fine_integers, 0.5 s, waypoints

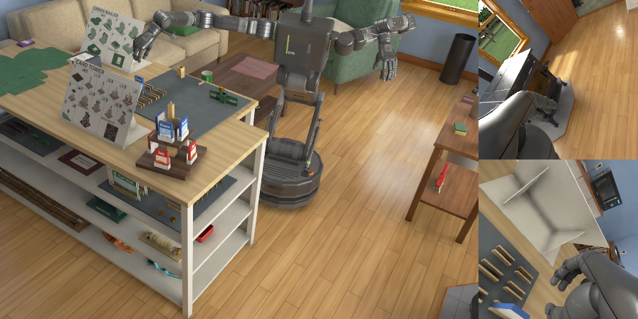R 511 -720 220, -10 -34 -94, 96 -29 0, 25, tips 15 27 124, 24 67 126, 6 67 126, -10 40 66, -21 39 60. L 276 428 293, 0 0 -100, -86 -50 0, 96, tips 15 12 123, 21 -106 124, 4 -106 125, -13 -107 122, -28 -104 102. Base. Camera 2327 357 1183, -77 -22 -60, -32 94 7
51066,-71968,22045,23206,17289,-4175,2524,1488,2662,12441,2387,6693,12584,588,6679,12565,-975,4012,6588,-2099,3925,5974,27611,42783,29288,27235,-15621,20,9600,1503,1200,12308,2111,-10566,12424,402,-10620,12530,-1255,-10690,12154,-2814,-10436,10222,0,0,0

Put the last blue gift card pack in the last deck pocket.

48817,-73936,11469,23379,17703,-3747,2544,1504,2687,12441,2385,6698,12582,586,6684,12561,-979,4004,6574,-2149,3919,5902,27639,42813,29265,27229,-15616,14,9600,1502,1199,12308,2111,-10566,12424,402,-10619,12530,-1256,-10691,12154,-2815,-10436,10223,6,7,-1
